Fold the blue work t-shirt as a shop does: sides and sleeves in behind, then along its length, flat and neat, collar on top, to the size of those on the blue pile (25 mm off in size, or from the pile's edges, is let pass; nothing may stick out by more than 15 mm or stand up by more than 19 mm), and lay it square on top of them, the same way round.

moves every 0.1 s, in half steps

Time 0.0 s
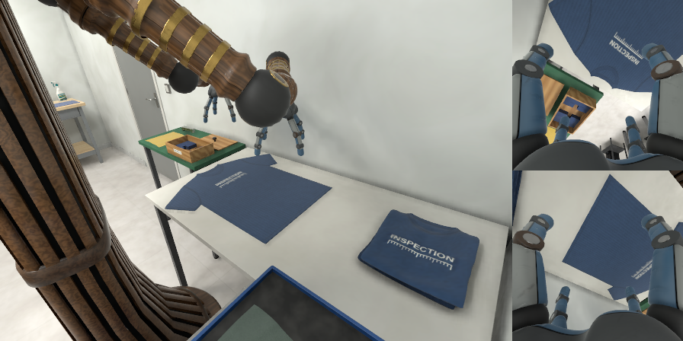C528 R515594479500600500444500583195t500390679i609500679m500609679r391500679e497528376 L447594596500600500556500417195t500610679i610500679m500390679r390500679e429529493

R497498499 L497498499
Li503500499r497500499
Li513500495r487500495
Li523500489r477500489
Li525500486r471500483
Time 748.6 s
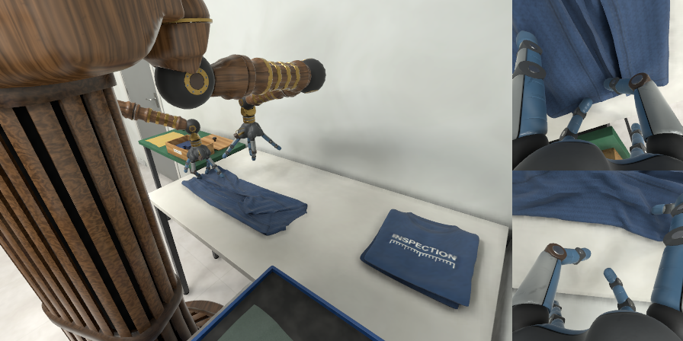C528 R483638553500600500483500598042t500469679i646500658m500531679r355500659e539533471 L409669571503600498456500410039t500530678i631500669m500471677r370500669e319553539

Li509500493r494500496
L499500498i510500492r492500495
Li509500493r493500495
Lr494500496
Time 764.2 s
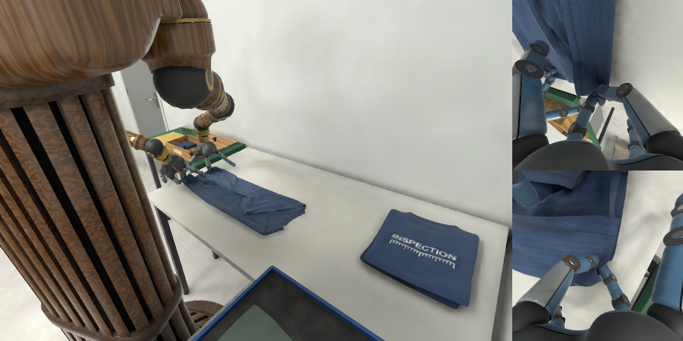C528 R417670580502599488483512598003t500491679i646500658m500514680r356500660e459558502 L388663551518586549497550413000t500510678i616500677m499491680r385500677e283556522

R502500495500500500500t500503500m500494500
Rt500500499m500493499
Rt500504498m500493499
Rt500513493i497500502m500483490r500500499
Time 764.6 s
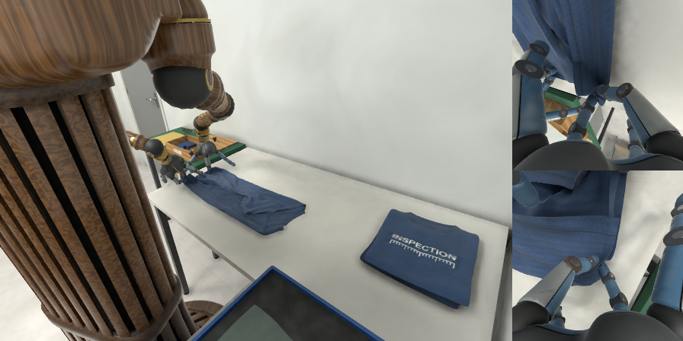C528 R417670580502599488483512598001t500490680i646500658m500510681r356500660e459558502 L388663551518586549497550413000t500510678i616500677m499491680r385500677e283556522

Rt500523487i494500505m500473480r504500503
Rt500529481i492500506m500464471r507500506
Ri492500506m500463472r507500505
Rt500527482i492500506r505500504
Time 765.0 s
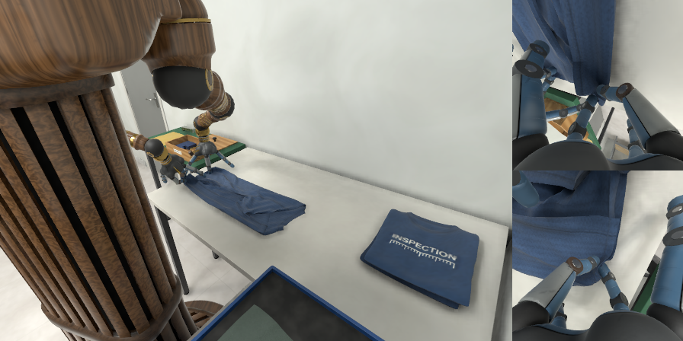C528 R417670580502599488483512598000t500492680i638500664m500511680r365500667e459558502 L388663551518586549497550413000t500510678i616500677m499491680r385500677e283556522

Ri492500505r505500503
Ri492500505r507500504
R505496496i492500505r505500503
R507488497i492500505r507500504 L501496497498500501500
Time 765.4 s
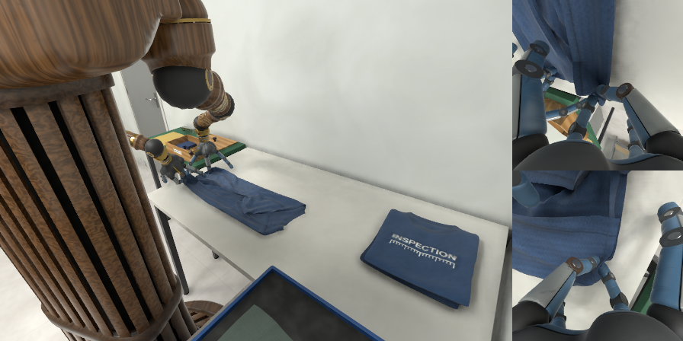C528 R417669580502599488483512598000t500492680i629500670m500511680r372500671e459558502 L388663551518586549497550413000t500510678i616500677m499491680r385500677e283556522

R508482499499500503500i492500505r507500504 L503492497
R508476499i491500504 L503488497497498499500
R510470498i492500504r505500502 L503486497496498500500
R510466498502500504500i494500503 L505484496496498500500e504484509
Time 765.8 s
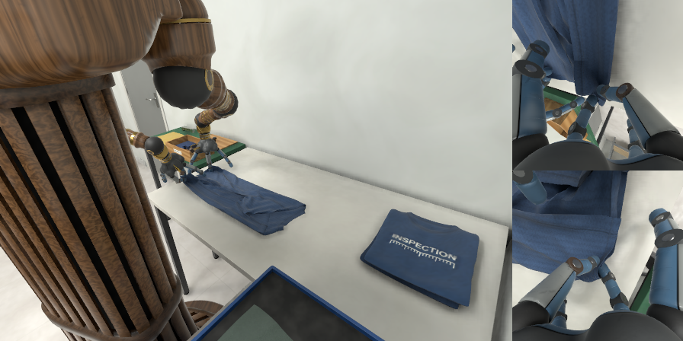C528 R419665580501599488482512598000t500492680i619500675m500511680r379500675e464556502 L388661551517587546497547412000t500510678i616500677m499491680r385500677e283554523

R511464495500500504500r503500501 L508482494495496498500e504484509
R512462493498500505500r504500502 L510478492493496499500
R517456489498502505500 L512470486491496499500
R522454484495504504500 L516462482490494498500
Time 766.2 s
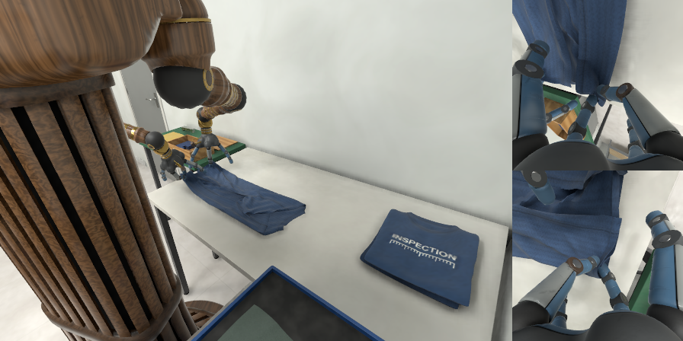C528 R421657579498599487483512598000t500492680i616500677m500511681r383500677e473552503 L390657549517589542501543410000t500510678i616500677m499491680r385500677e283551525

R526450478493502505500 L524454479490492496500e510480513
R530448474493502505500e547476498 L528450473490492496500e513478516
R534448473495504504500e550474496 L531448470488494496500
R533450471493504505500e547478493 L531448470490494496500
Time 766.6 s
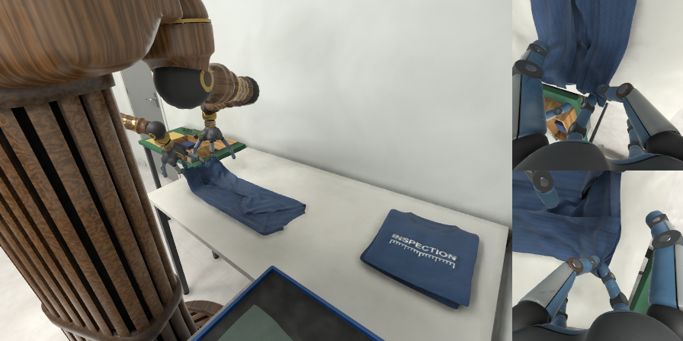C528 R427646575494599484485515598000t500492680i616500677m500511681r384500677e486546501 L395646544518592535507535407000t500510678i616500677m499491680r385500677e285546527

R532452472 L532452472492494497500
R530456472494502502500 L530458472493496499500
R528458473494502502500 L528460473493496499500
R528462473 L526462474495496498500
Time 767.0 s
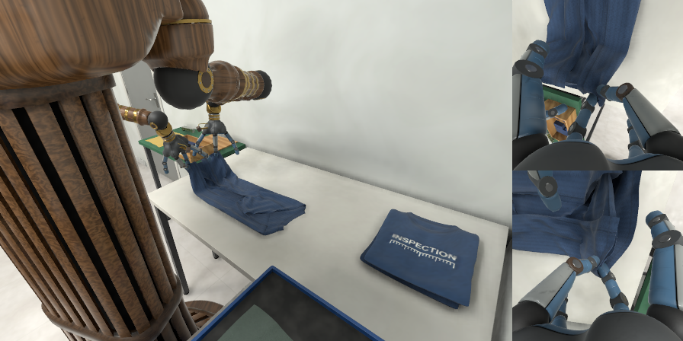C528 R433637570492598482486517598000t500492680i616500677m500511680r384500677e498541499 L401638539518593531511530405000t500511678i616500677m499491680r385500677e289545530

R526466474496500502500 L526466474495498498500e523490514
R526468474 L526468474495498498500
R525470477496502500500 L524470475
R525472477 L523474477497498499500
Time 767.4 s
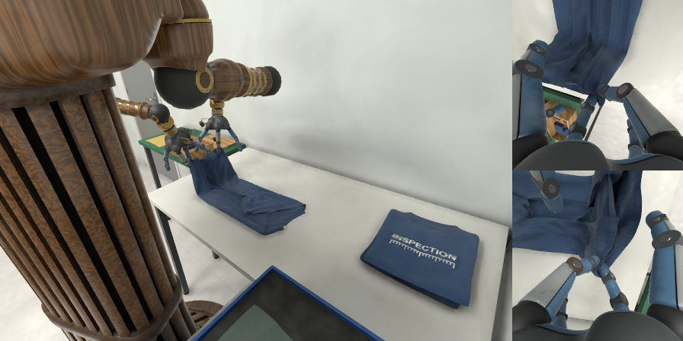C528 R439630564491598480486519597000t500492680i616500677m500511680r384500677e506538496 L407630533519594528513526404000t500511678i616500677m500491680r385500677e293543533

R521476478e520488492 L522478480
R519480479498500501500e518490492 L520478481498498501500
R516482482e513494495 L516482482
R514486486498500501500e507496497 L514486486
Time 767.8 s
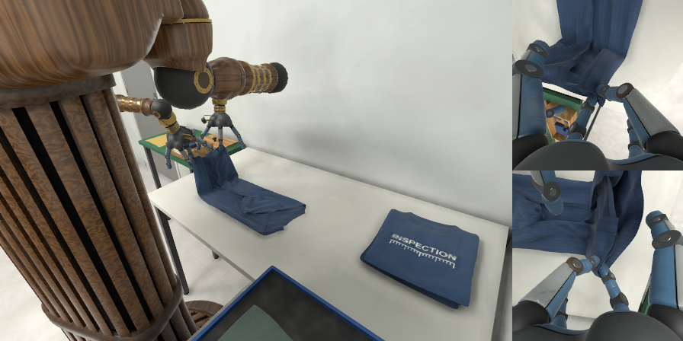C528 R442626560491597479487520597000t500492680i616500677m500511680r384500677e512535493 L410626529519594527515524404000t500511678i616500677m500491680r385500677e298543535

R507492491 L509492490
hold
hold
hold
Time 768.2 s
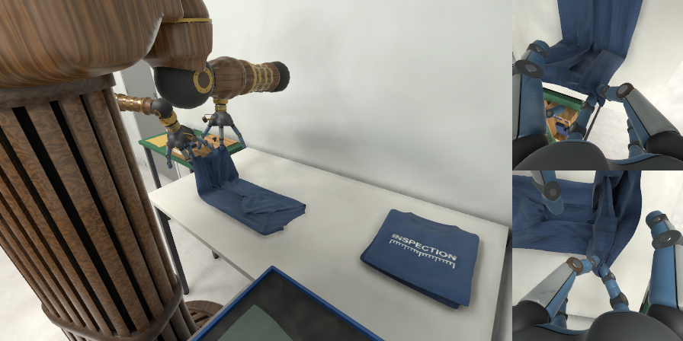C528 R444624559491597478487520597000t500492680i616500677m500511680r384500677e513535493 L412624528519594527515524404000t500511678i616500677m500491680r385500677e299543536

hold
hold
hold
R507490491 L507490491
R514482486 L514482486
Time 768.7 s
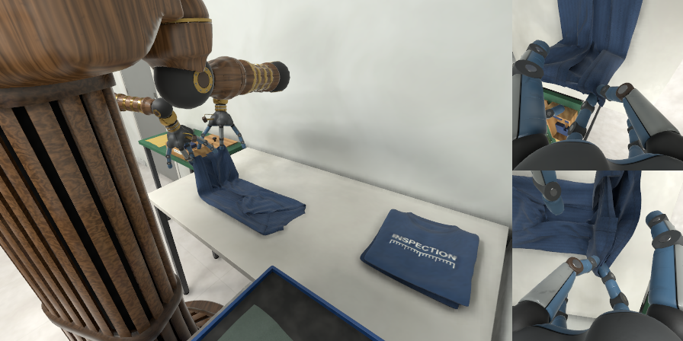C528 R444624558491597478487521597000t500492680i616500677m500511680r384500677e513535492 L412624528519594527515524404000t500511678i616500677m500491680r385500677e300543536

R518478482500498500500 L516480482
R519478479 L519478479
R523476477 L523476477e526492515
R525474477 L524474475e532494515
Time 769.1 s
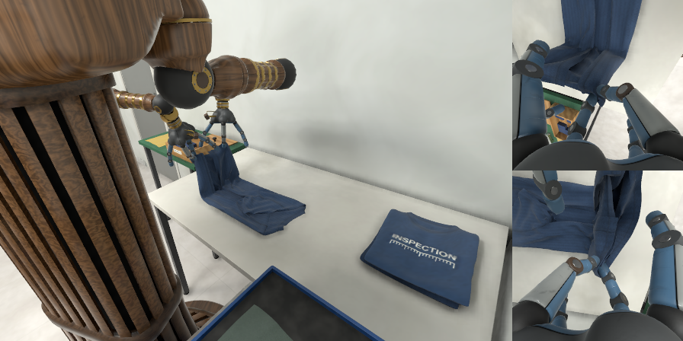C528 R448619555491597478486520597000t500492680i616500677m500511680r384500677e519532489 L416619524519594527515524404000t500511678i616500677m500491680r385500677e305542538

R526474474498498501500 L526474474500500500500e534496514
R529474471498496501500 L527476471e538496514
R530476468 L530476468e546494516
R532476467500498500500 L532476467
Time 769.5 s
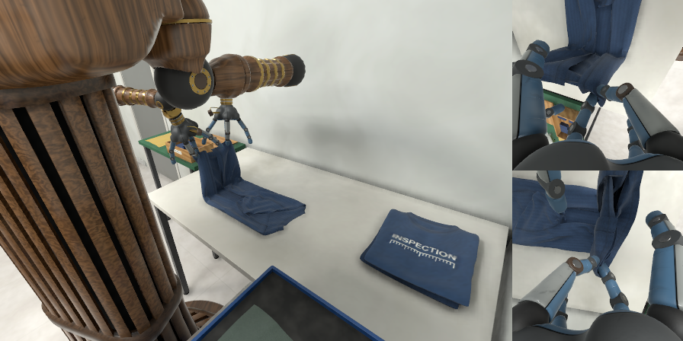C528 R453615550491597478484521597000t500492680i616500677m500511680r384500677e526529484 L421615519519594527515524404000t500511678i616500677m500491680r385500677e314541541

R535478464e531486476 L535478464
R538478462500498500500e534480473 L537480463
R539480460498496501500 L539480460
R541480459 L541480459
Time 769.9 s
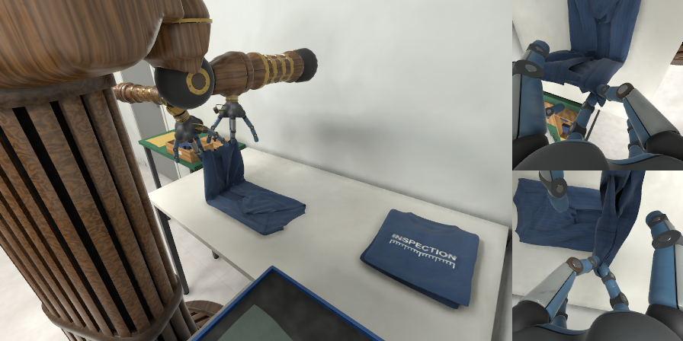C528 R461610542492597478483520596000t500492680i616500677m500511680r384500677e535525477 L428610511519594527515524404000t500511678i616500677m500491680r385500677e327541544

R542482456497498499500 L542484456e570502507
R544486455499498498500 L544488455e571504505
R543492454500496500500 L544492455e572504502
R543496454 L543496454e571508499
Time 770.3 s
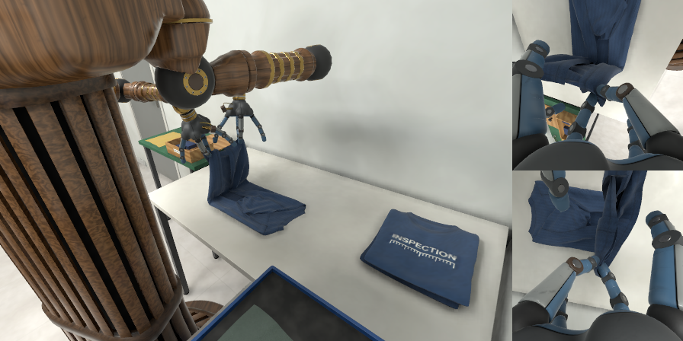C528 R471607533492597478481520596000t500492680i616500677m500511680r384500677e544523467 L438607502519595527515524404000t500511678i616500677m500491680r385500677e344542545

R545502453 L545502453e573514493
R545508453500498500500 L545508453e572512491
R545514453500496500500 L543514454502500499500
R545518453500496500500 L543518452
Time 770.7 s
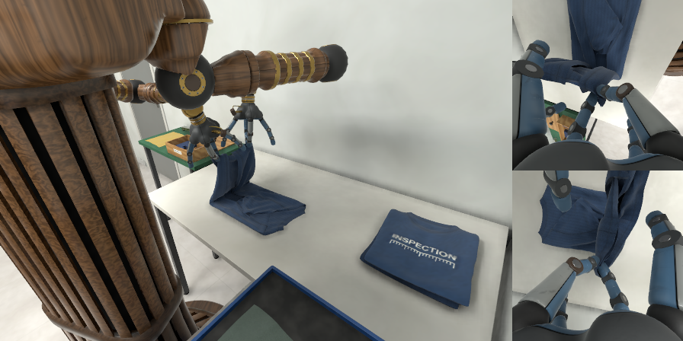C528 R481608522492597479479519596000t500492680i616500677m500511680r384500677e552524455 L448608492519594527515525404000t500511678i616500677m500491680r385500677e361545542

R545522451500498500500e530504448 L543522452502500499500
R543524452502498499500e527506450 L543524452504500498500
R542522454502498499500e526508448 L542524454
R540526455502496499500 L538526456502500499500
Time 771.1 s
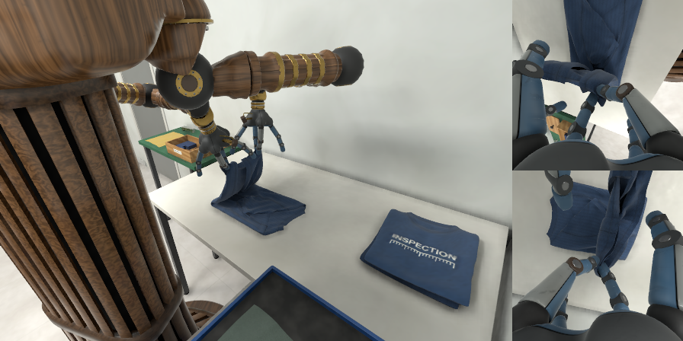C528 R493614511492598480476518595000t500492680i616500677m500511680r384500677e559525443 L460614480519594529515527405000t500511678i616500677m500491680r385500677e378550537

R538526460 L536528461502500499500e556516472
R534528462503498501500 L534530462504500498500e554512473
R535532464503498501500 L532532463504502498500e549514473
R532536463 L532536463503502501500e546522470
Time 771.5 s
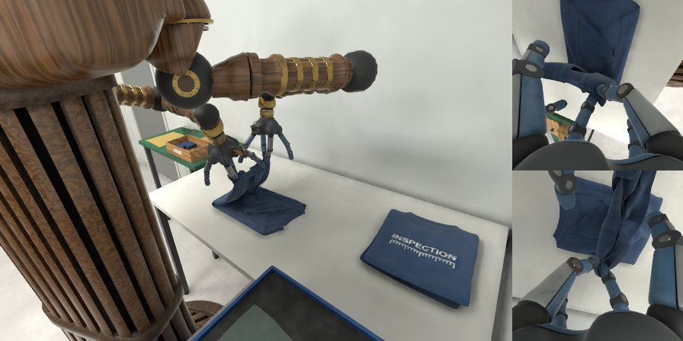C528 R501621503492598481474516595000t500492680i616500677m500511680r384500677e563528431 L468621472518593531515529405000t500511678i616500677m500491680r385500677e390553531

R531538465503498501500 L529538466503500501500e542518471
R528540469503496501500 L528540469504500498500
R528542469503496501500 L526540470504502498500
R525540472503498501500 L523542471503502501500
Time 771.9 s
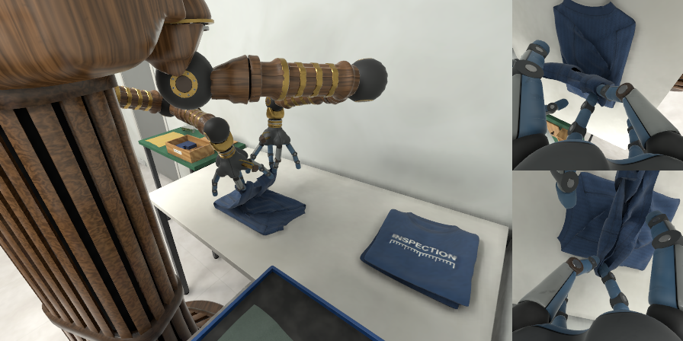C528 R507629496491598483472514595000t500492680i616500677m500511680r384500677e565533421 L474629466518593533515531406000t500511678i616500677m500491680r385500677e399558523

R523538473503498501500 L522540474504502500500
R522538476503498501500 L520538476504500500500e534514468
R520536476503498501500 L520534476504500500500e532510472
R519532477503496501500 L518534480504502500500e526512474
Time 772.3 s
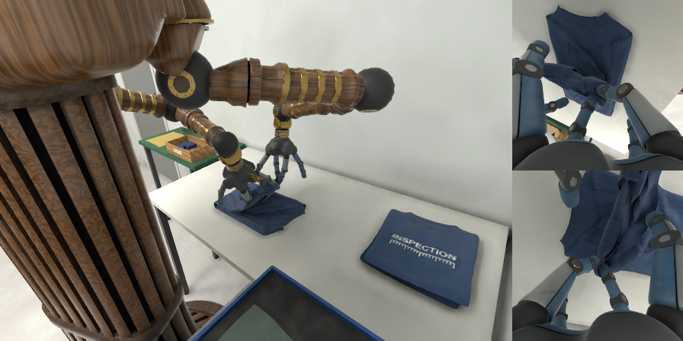C528 R514639490490598484470512595000t500492680i616500677m500511680r384500677e566537413 L480639460516592537514535407000t500511678i616500677m499491680r385500677e407562516

R515530479503496503500 L514534481504502500500e524512475
R515530483505496502500 L512530482504500500500
R513528484 L512528482504500500500
R511526485503498501500e499510483 L512526486504502500500
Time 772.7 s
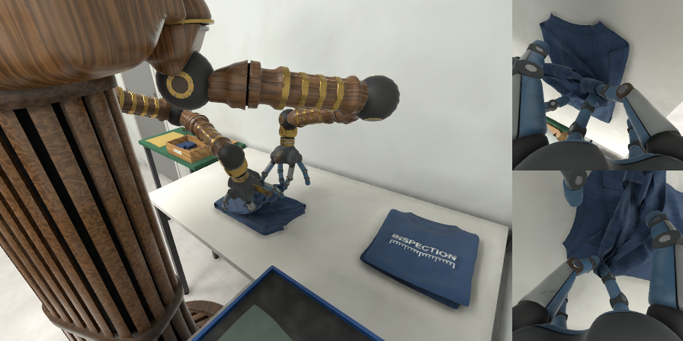C528 R517646486489598487467509594000t500492680i616500677m500511680r384500677e566541407 L484647457515590540513538409000t500510678i616500677m499491680r385500677e412565510

R508522488503496501500e500508485 L509522490
R507518491503496501500e500510485 L504520490503500501500
R502510495e501506491 L501512493
hold
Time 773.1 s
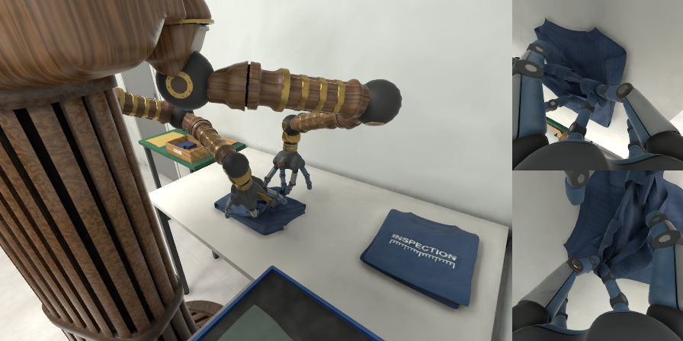C528 R519651485488599488465507593000t500492680i616500677m500511681r384500677e566542404 L486651455514590542512540409000t500510678i616500677m499491680r385500677e414566507

hold
R497498499
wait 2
R497498499 L497498499
R496498500
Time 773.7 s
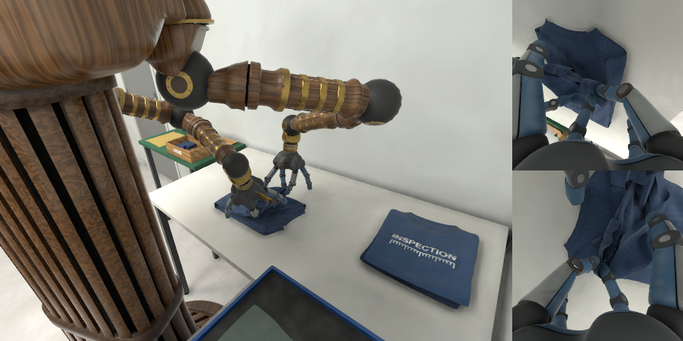C528 R519651485488599488465507593000t500492680i616500677m500511681r384500677e566542405 L486651455515590542512540409000t500510678i616500677m499491680r385500677e414566507

L496498500
hold
hold
hold
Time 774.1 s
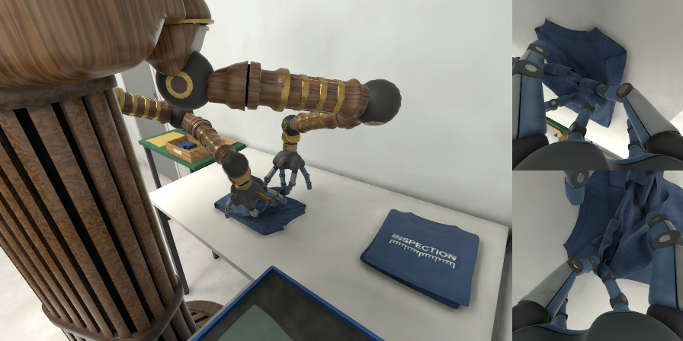C528 R519651485488599488465507593000t500492680i616500677m500511681r384500677e566542405 L485651455515590542512540409000t500510678i616500677m499491680r385500677e414566507

R501502497503500501500 L500502496504500500500
R502506495 L502506495506500500500
R503510492503498501500 L502510490507500501500
R506512493504498500500 L502512490509500501500
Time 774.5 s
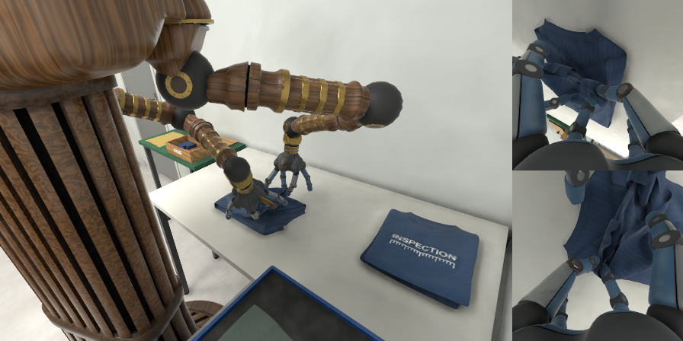C528 R520652484487599489464506593000t500492680i616500677m500511681r384500677e566543403 L486652454514588545512544411000t500510678i616500677m499491680r385500677e416567504

R508514492507498501500 L502512490512502502500
R507516491507498501500 L502514490512502502500
R505518491507498501500 L502516490512500502500e524500470
R506518493508498503500 L503516492512500502500
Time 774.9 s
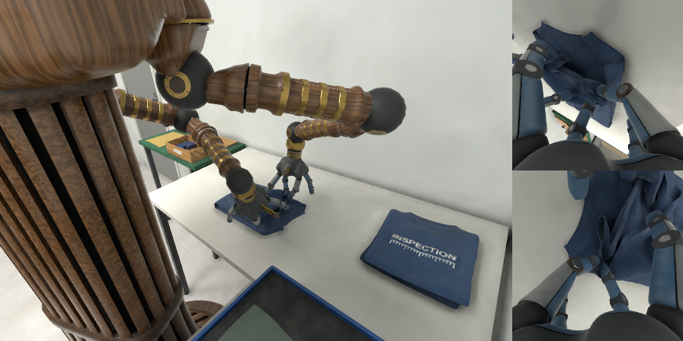C528 R522657483486599494463500593000t500492680i616500677m500511681r384500677e566546398 L487656452513584553511552415000t500510678i616500677m499491680r385500677e421568498

R508518492508496503500 L503516492510500502500
R507518491507496501500 L502516490509500501500
R503516492507498501500m500463472 L501514493509500501500
R502514495507498501500 L500514494507500501500
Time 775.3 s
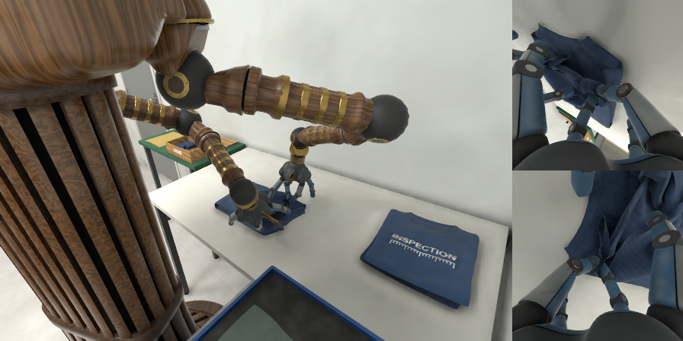C528 R524661481484599499460494592000t500492680i616500677m500511681r384500677e565549392 L488660451512580559510558419000t500510678i616500677m499491680r385500677e425569492

R502512495506498500500 L500512496505502502500
R503510497506500500500 L500508496504502500500
L498504496
hold
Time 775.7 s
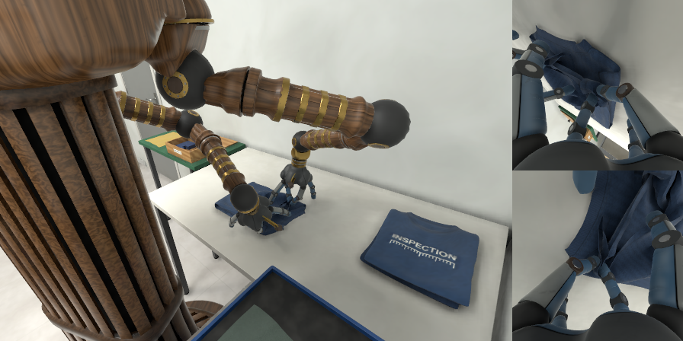C528 R524663481484599503460491591000t500493680i616500677m500511681r384500677e564550389 L489662451512579561509560421000t500510678i616500677m499491680r385500677e426571489

hold
R497498499
hold
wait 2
R497500499499500498500t500526483i501500500m500464473r500500499
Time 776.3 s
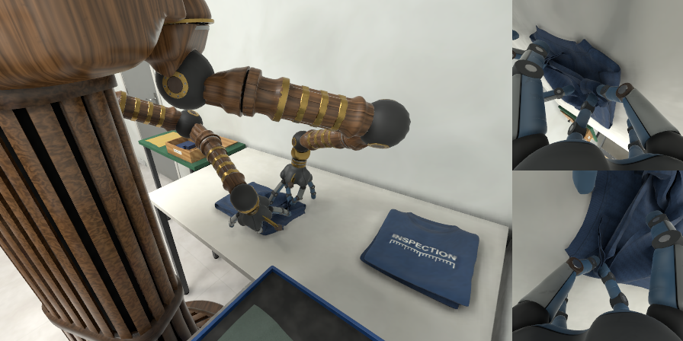C528 R524663481484599502460491591000t500493680i616500677m500511681r384500677e564550389 L489662451512579561509560420000t500510678i616500677m499491680r385500677e426571489

R499502498497500497500t500515489i509500495m500475482r491500495
R499502498496500495500t500497496i517500491m500496493r478500487
R501502497496502495500t500490498i528500482m500510498r477500487
R501502497494502496500t500484500m500513499r483500489
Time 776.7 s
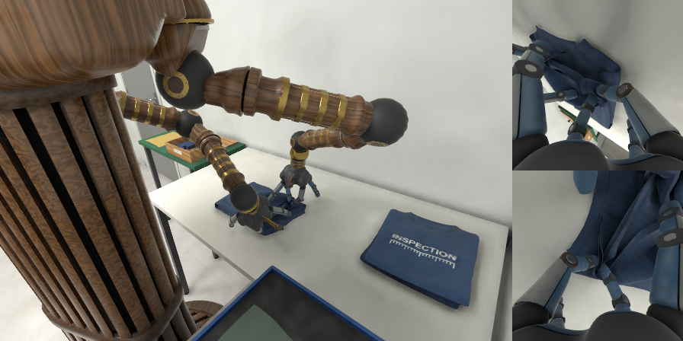C528 R525664481487599499461495592007t500487677i637500665m500514677r363500665e564550391 L489662451512579561509560420000t500510678i616500677m499491680r385500677e426571489

R501502497493502494500t500484502i512500490m500515502r487500490
R503502497492502492500t500492501i505500495m500507501r494500494
R504500494491504493500t500499500i504500496m500501501r492500493
R504500494491504495500i505500496m500499500r497500497
